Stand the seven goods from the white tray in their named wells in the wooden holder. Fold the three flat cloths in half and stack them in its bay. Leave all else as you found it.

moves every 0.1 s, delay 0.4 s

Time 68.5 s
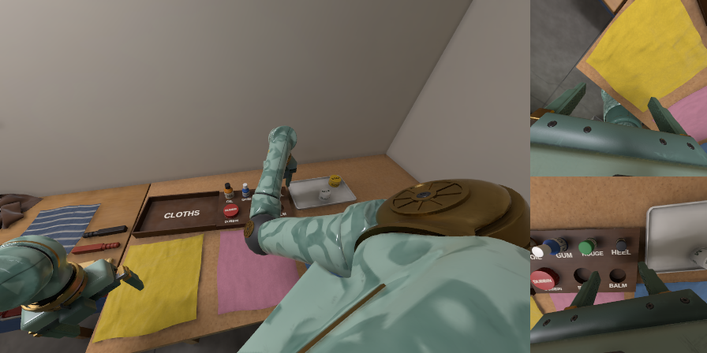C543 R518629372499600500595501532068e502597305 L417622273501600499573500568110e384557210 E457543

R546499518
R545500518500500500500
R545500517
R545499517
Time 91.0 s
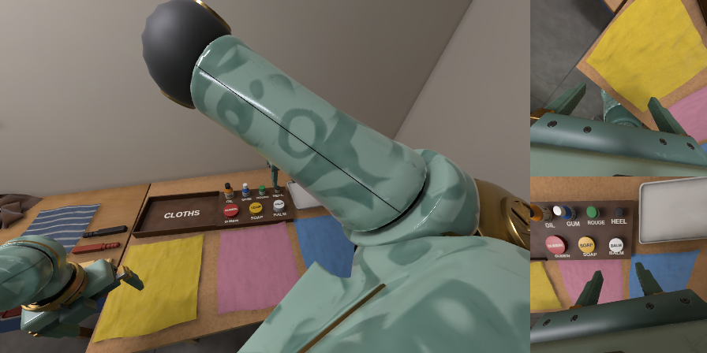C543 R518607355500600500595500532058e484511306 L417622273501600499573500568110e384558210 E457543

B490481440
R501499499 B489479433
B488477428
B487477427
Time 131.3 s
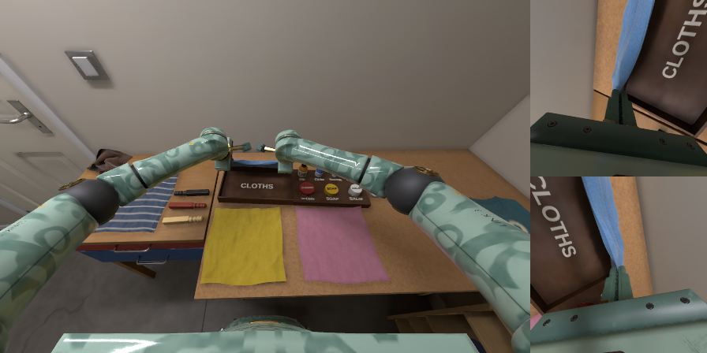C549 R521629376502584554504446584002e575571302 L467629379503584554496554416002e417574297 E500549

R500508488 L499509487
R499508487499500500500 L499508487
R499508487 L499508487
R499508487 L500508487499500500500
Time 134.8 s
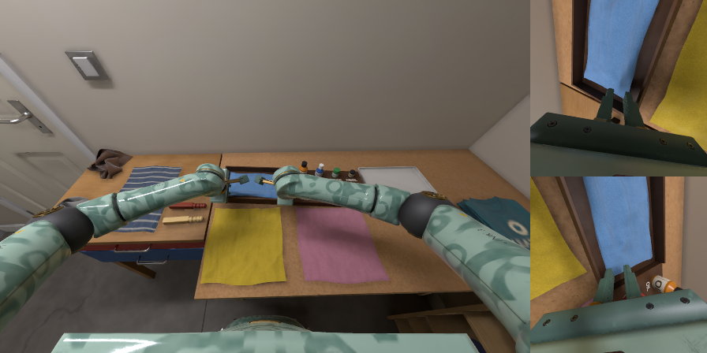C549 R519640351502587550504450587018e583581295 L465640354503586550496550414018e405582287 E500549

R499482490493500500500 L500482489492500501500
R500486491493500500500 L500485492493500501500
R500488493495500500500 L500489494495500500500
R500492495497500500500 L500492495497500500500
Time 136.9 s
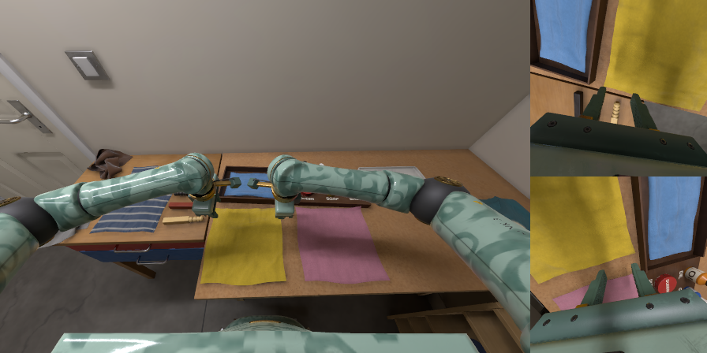C549 R515630323501599515502485599044e585574298 L461629324500599515499515401044e396573286 E500549

R497503488496499500500 L498503486496499500500
R499501492 L499502491
R500500496499500500500 L500500496499500500500
hold
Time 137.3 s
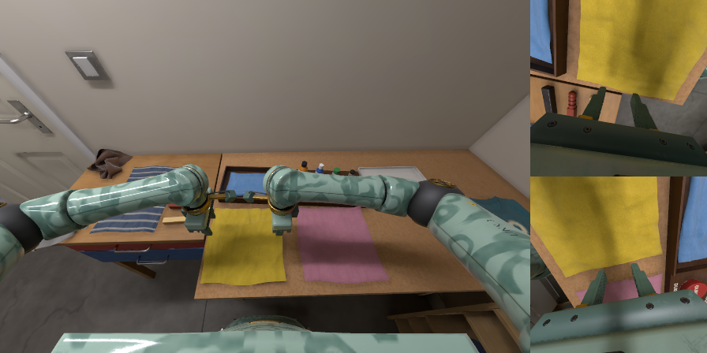C549 R513632312501600503500497600044e584575298 L459632312500600503501503400044e393573283 E500549

L500500500
hold
hold
R500500500
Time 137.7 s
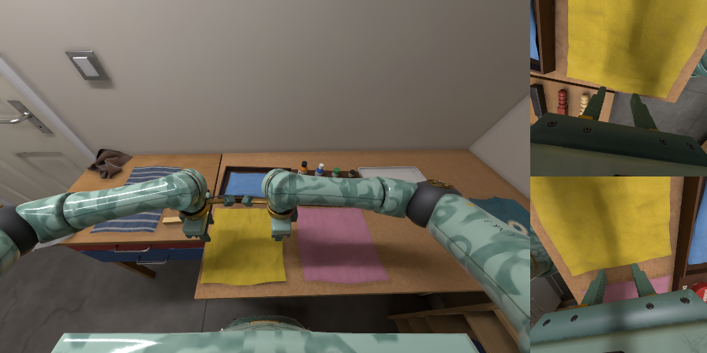C549 R512633309501600500499500600044e583576298 L458633308500600500501500400044e392573282 E500549

hold
R500500500
hold
R500500500
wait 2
R500504499 L500503499
R500508499 L500508498
R500513499 L499514498
R500516498500499501500 L499517498
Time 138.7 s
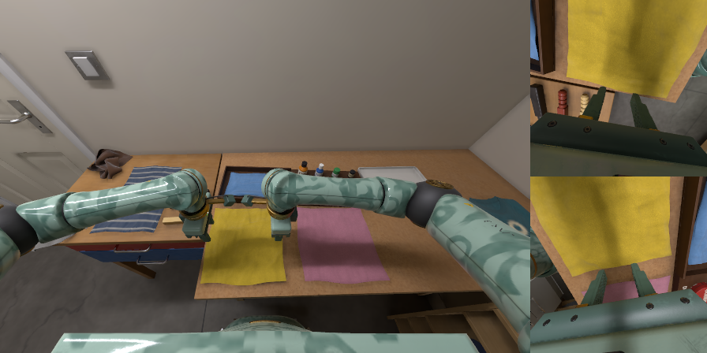C549 R512633309501600500499500600044e583576298 L458633309500600500501500400044e392573282 E500549

R500516498 L500516497499499500500
R500515499 L500515498
R500514499 L500514498
R500512499 L499513498
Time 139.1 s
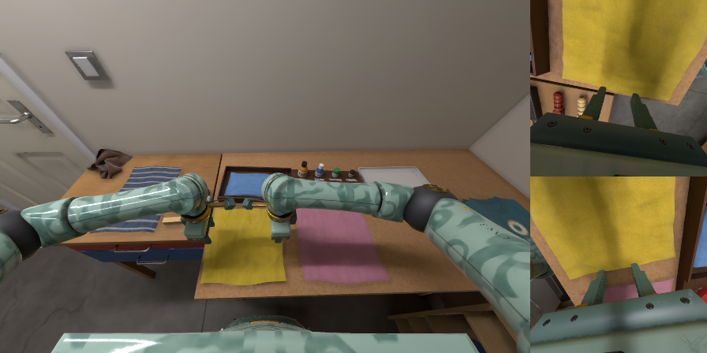C549 R512638309501600500499500600044e583578297 L458638308500600500501500400044e392575281 E500549

R500511500 L499511499
R499510499 L500510499
R500508499 L500508500
R500507500 L501507500
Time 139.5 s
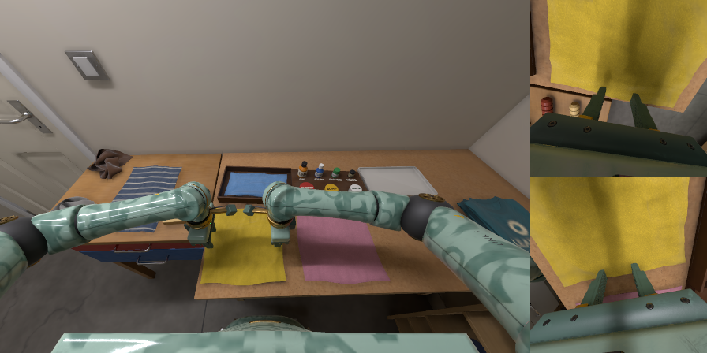C549 R512645308500600500498500600044e583582294 L458644307500600499502499400044e393578279 E500549

R500506500 L501506500
R500504499 L500504499
R500502500 L499503499
R500502500
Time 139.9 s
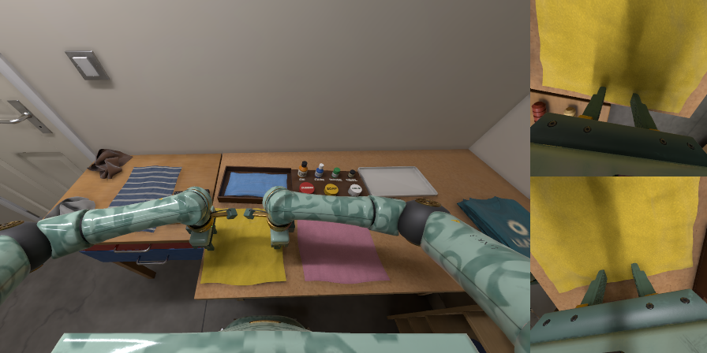C549 R512649308500600500498500600044e582584293 L458649307500600499502499400044e394580278 E500549

hold
L500502500
hold
R500502500501500500500
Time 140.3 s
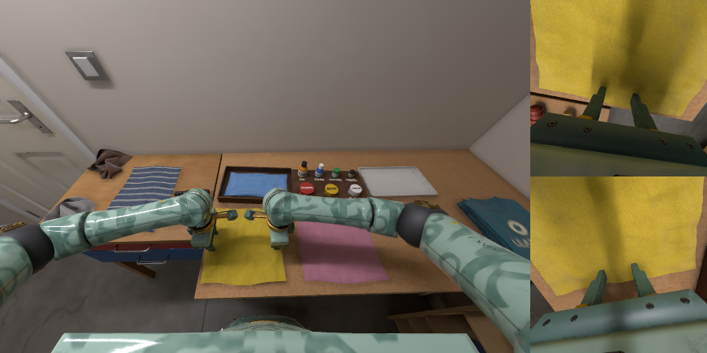C549 R512650308500600500498500600044e582585292 L458650307500600499502499400044e394581278 E500549

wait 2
R500502500500500500495 L499502500500500500495
hold
R500502500501500500495
L500502500501500500495
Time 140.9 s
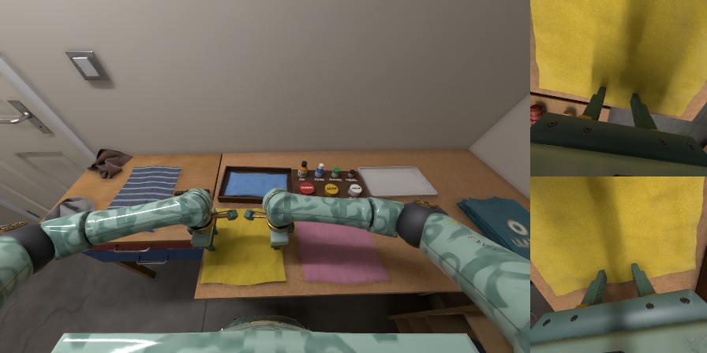C549 R512650309500600500498500600044e581585292 L458650307500600499502499400044e394581278 E500549

R501502501501500500497
L499502500500500500496
hold
hold
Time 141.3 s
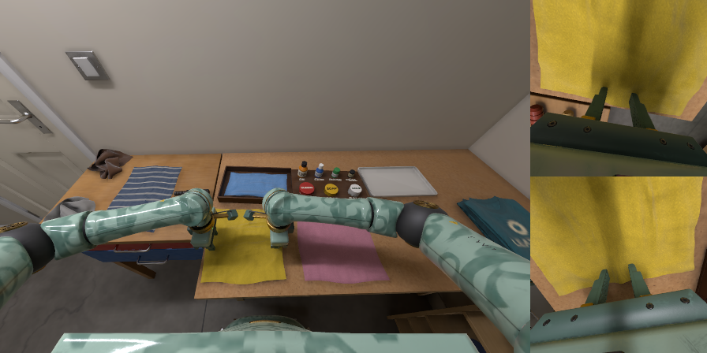C549 R512650308500600500498500600035e581585292 L458650307500600499502499400035e394581278 E500549

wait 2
R501502501500500500495 L499502500500500500495
hold
R500502501501500500495 L499502501500500500495
hold
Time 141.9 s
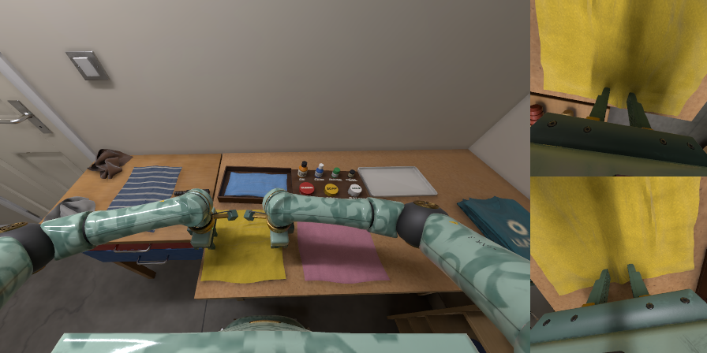C549 R512650308500600500498500600032e582585292 L458650307500600499502499400031e394581278 E500549

R501502501500500500496 L500502501501500500497
hold
hold
R501501501501500500500
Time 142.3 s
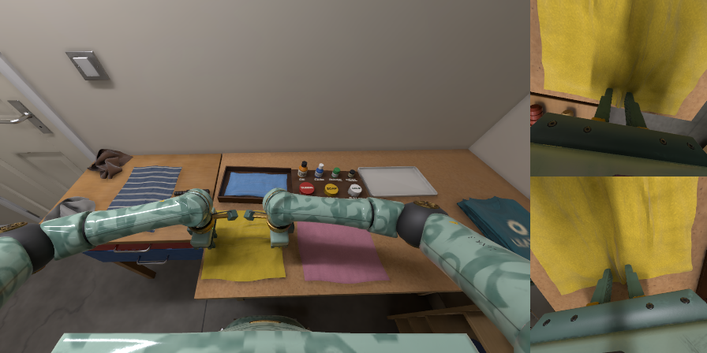C549 R512650308500600500498500600024e582585292 L458650307500600499502499400022e394581278 E500549

hold
hold
R500502501500500500494 L499502500500500500494
hold
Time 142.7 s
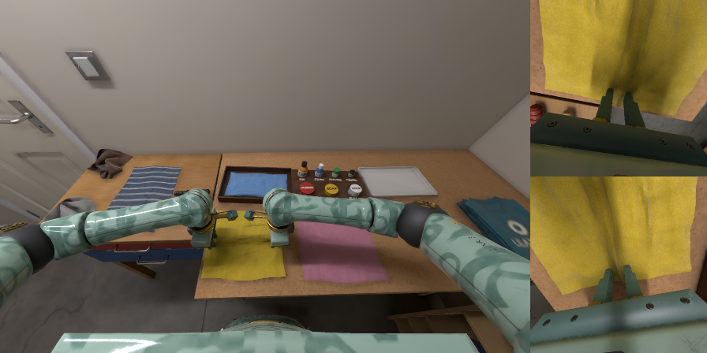C549 R512650308499600500498500600020e582585292 L458650307500600500502500400020e394581278 E500549

R501501501501500500495 L499502501500500500495
hold
R501502500500500500497 L499502501500500501497
hold
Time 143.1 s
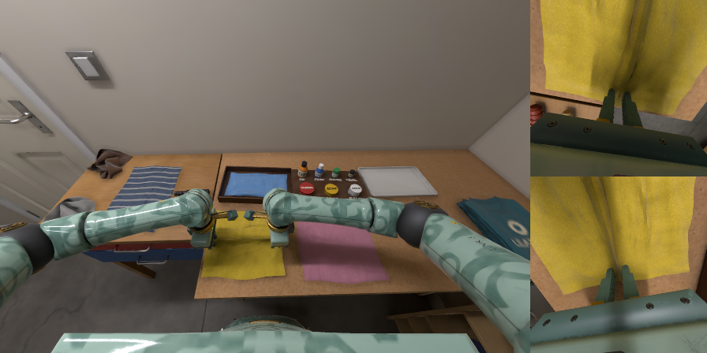C549 R512650308499600500498500600014e582585292 L458650307500600499502499400014e394581278 E500549

R500502500500500500497 L499502501501500500497
hold
hold
R501502500500500499504 L499502500500500500504
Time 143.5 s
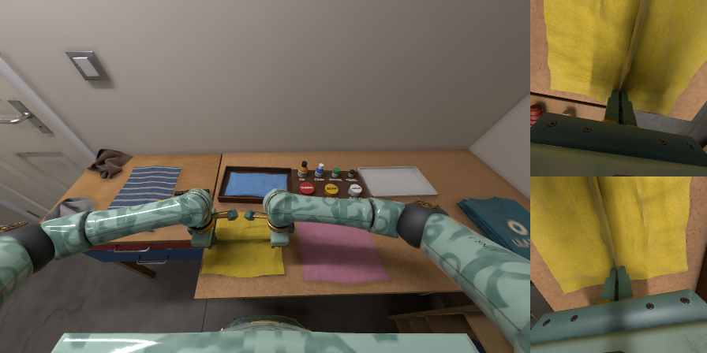C549 R512650308499600500498500600003e582586292 L458650307499600499502499400003e394581278 E500549

hold
hold
hold
hold
